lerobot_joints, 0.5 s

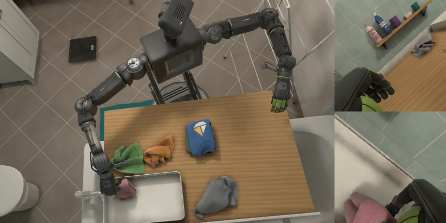R joints 88 77 -82 79 75 -63 24, 521 -554 945, -3 1 -100, 94 -34 -3, 5, tips 15 32 125, 22 52 126, 9 53 127, -13 48 122, -28 49 109. L joints 42 83 -39 106 113 -36 -30, 499 328 985, 34 -27 -90, -72 54 -43, 45, tips 15 -17 124, 21 -77 125, 4 -77 125, -12 -77 122, -27 -79 110. Torso joints 361. Base. Camera 805 -252 2248, -38 6 -92, 41 90 -11
{"right_j1.pos": 87.9, "right_j2.pos": 77.1, "right_j3.pos": -82.4, "right_j4.pos": 79.0, "right_j5.pos": 74.8, "right_j6.pos": -62.7, "right_j7.pos": 24.5, "right_grip.pos": 5, "right_thumb_x.pos": 15.1, "right_thumb_y.pos": 32.5, "right_thumb_z.pos": 125.0, "right_index_x.pos": 22.3, "right_index_y.pos": 51.7, "right_index_z.pos": 126.1, "right_middle_x.pos": 9.0, "right_middle_y.pos": 52.7, "right_middle_z.pos": 126.5, "right_ring_x.pos": -13.0, "right_ring_y.pos": 48.2, "right_ring_z.pos": 121.9, "right_little_x.pos": -27.8, "right_little_y.pos": 49.4, "right_little_z.pos": 109.4, "left_j1.pos": 42.3, "left_j2.pos": 83.4, "left_j3.pos": -38.9, "left_j4.pos": 106.3, "left_j5.pos": 112.7, "left_j6.pos": -35.9, "left_j7.pos": -29.6, "left_grip.pos": 47, "left_thumb_x.pos": 15.1, "left_thumb_y.pos": -16.7, "left_thumb_z.pos": 124.4, "left_index_x.pos": 20.8, "left_index_y.pos": -76.9, "left_index_z.pos": 125.4, "left_middle_x.pos": 3.8, "left_middle_y.pos": -77.2, "left_middle_z.pos": 124.9, "left_ring_x.pos": -12.5, "left_ring_y.pos": -77.2, "left_ring_z.pos": 121.8, "left_little_x.pos": -27.2, "left_little_y.pos": -79.5, "left_little_z.pos": 109.5, "t1.pos": 360.5, "forward.pos": 0.0, "left.pos": 0.0, "turn_left.pos": 0.0}

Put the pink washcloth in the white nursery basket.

{"right_j1.pos": 93.9, "right_j2.pos": 73.7, "right_j3.pos": -78.9, "right_j4.pos": 74.0, "right_j5.pos": 77.2, "right_j6.pos": -76.7, "right_j7.pos": 19.9, "right_grip.pos": 0, "right_thumb_x.pos": 20.4, "right_thumb_y.pos": 75.7, "right_thumb_z.pos": 102.9, "right_index_x.pos": 18.0, "right_index_y.pos": 26.8, "right_index_z.pos": 113.7, "right_middle_x.pos": 5.3, "right_middle_y.pos": 38.8, "right_middle_z.pos": 119.3, "right_ring_x.pos": -12.5, "right_ring_y.pos": 47.1, "right_ring_z.pos": 122.0, "right_little_x.pos": -27.8, "right_little_y.pos": 49.3, "right_little_z.pos": 109.4, "left_j1.pos": 42.3, "left_j2.pos": 83.4, "left_j3.pos": -39.0, "left_j4.pos": 106.3, "left_j5.pos": 112.8, "left_j6.pos": -35.9, "left_j7.pos": -29.6, "left_grip.pos": 47, "left_thumb_x.pos": 15.1, "left_thumb_y.pos": -16.8, "left_thumb_z.pos": 124.4, "left_index_x.pos": 20.8, "left_index_y.pos": -77.6, "left_index_z.pos": 125.7, "left_middle_x.pos": 4.4, "left_middle_y.pos": -76.6, "left_middle_z.pos": 124.5, "left_ring_x.pos": -12.8, "left_ring_y.pos": -77.8, "left_ring_z.pos": 121.2, "left_little_x.pos": -27.1, "left_little_y.pos": -79.5, "left_little_z.pos": 109.5, "t1.pos": 360.5, "forward.pos": 0.0, "left.pos": 0.0, "turn_left.pos": 0.0}
